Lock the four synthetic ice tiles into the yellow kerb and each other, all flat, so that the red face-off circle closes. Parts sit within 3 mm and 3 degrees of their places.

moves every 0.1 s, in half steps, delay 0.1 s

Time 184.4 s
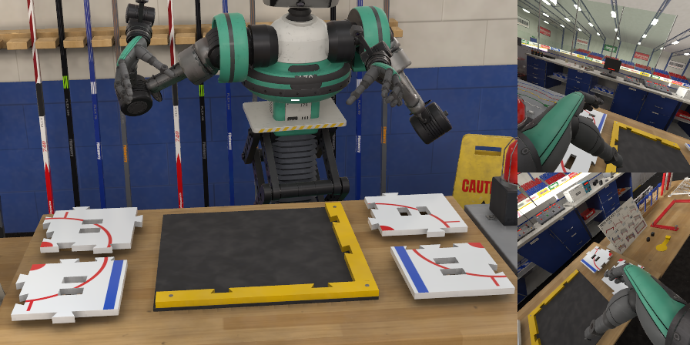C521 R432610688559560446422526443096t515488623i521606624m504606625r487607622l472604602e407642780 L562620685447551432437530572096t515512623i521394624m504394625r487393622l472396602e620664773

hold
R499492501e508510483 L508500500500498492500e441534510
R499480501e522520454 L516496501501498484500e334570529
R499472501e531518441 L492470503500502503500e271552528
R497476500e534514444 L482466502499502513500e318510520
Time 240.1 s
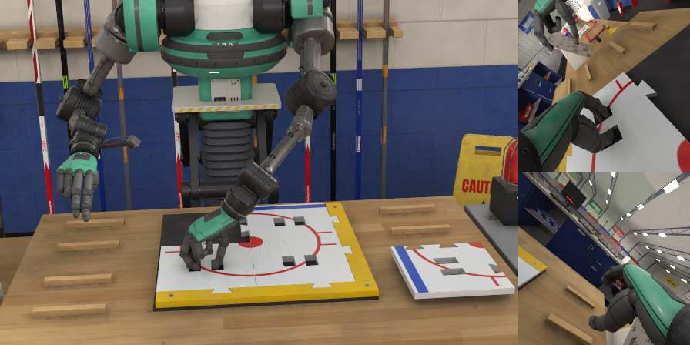C521 R407657605495586450511450414067t515506624i524588625m506588625r490540566l479539559e379636730 L469689609496600500600504507024t515472624i524434625m506434625r490460558l478459553e528616679

Lr500500505
Lm500499500l500500503
L501496501r500499503
L501490501r500500502l501500502
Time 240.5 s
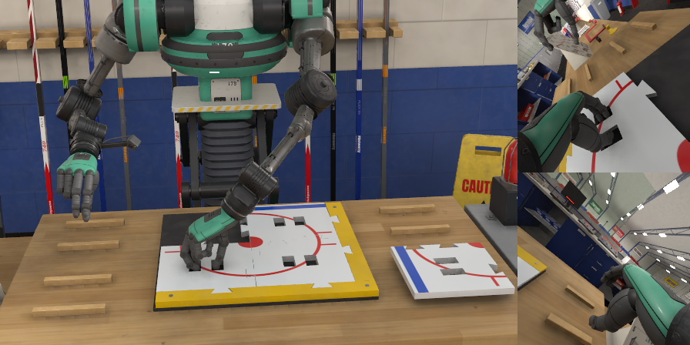C521 R407657605495586450511450414067t515506624i524588625m506588625r490540566l479539559e379636730 L469689609496600500600504507026t515474625i524433625m506433625r490460564l478460557e528616679

L501482501
L501472499
L514464491497498497500
L529458484496496493500
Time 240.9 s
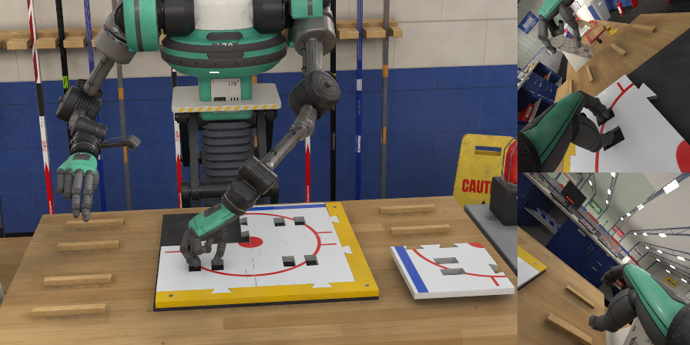C521 R407657605495586450511450414067t515506624i524588625m506588625r490540566l479539559e379636730 L469686609496600500600504507026t515474625i524433625m506432625r490460566l479461559e531616679

L550460476491492489500
L567462470488488483500
L587462464484484479500
L600462462481482476500
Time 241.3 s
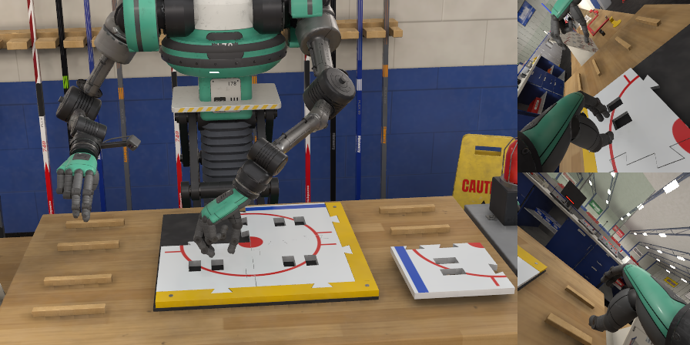C521 R407657605495586450511450414067t515506624i524588625m506588625r490540566l479539559e379636730 L479677604505600493599496513026t515473625i524433625m506432625r490460566l479461559e540615679

L608464465481480474500e568478507
L610468472481478474500e567478511
L611472479481478476500e568484518
L611480488481476476500
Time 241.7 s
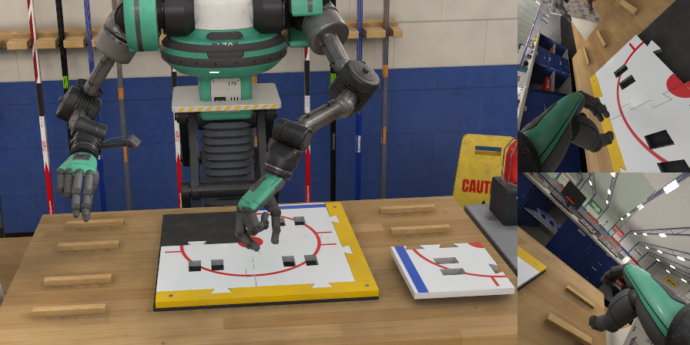C521 R407657605495586450511450414067t515506624i524588625m506588625r490540566l479539559e379636730 L503669596525595481594481529026t515473625i524433625m506432625r490460566l479461559e555611680

L615488499481470479500
L613496509483466483500
L612508513486462492500
L608516515489458503500
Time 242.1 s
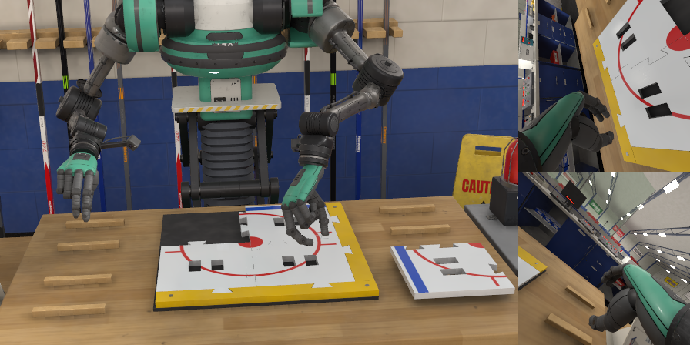C521 R407657605495586450511450414067t515506624i524588625m506588625r490540566l479539559e379636730 L528666595544587476581473552026t515473625i524433625m506432625r490460566l479461559e570610688

L603518510492454514500
L601518505495454523500
L599516501498454526500
L598514502496454527500
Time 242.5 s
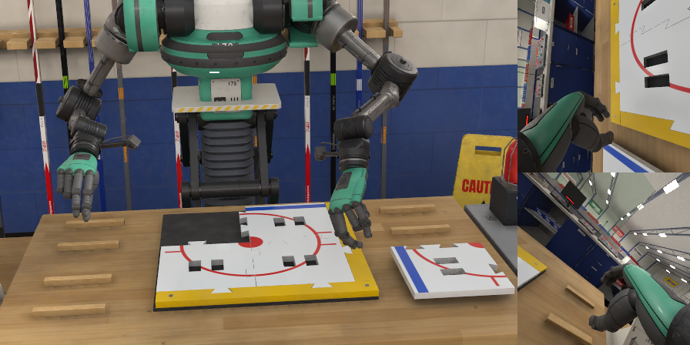C521 R407657605495586450511450414067t515506624i524588625m506588625r490540566l479539559e379636730 L551670597542589485562483577026t515473625i524433625m506432625r490460566l479461559e579611697

L596512504495454528500
L598512505496454530500e522492524
L596512506496454530500
L594512506496456530500
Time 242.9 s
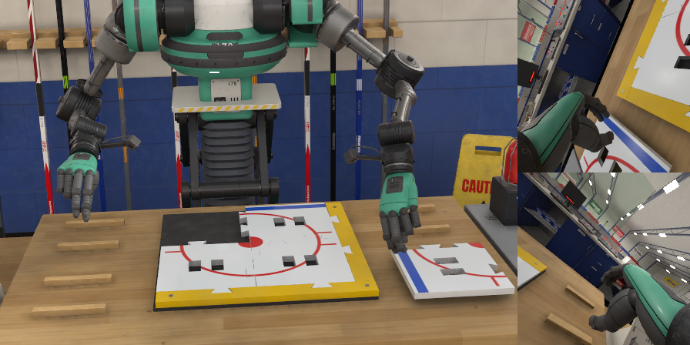C521 R407657605495586450511450414067t515506624i524588625m506588625r490540566l479539559e379636730 L571673598526597496533496594026t515473625i524433625m506432625r490460566l479461559e584611703

L589518508495458528500
L582522510495460526500
L560526510496470518500
L537526508497482511500
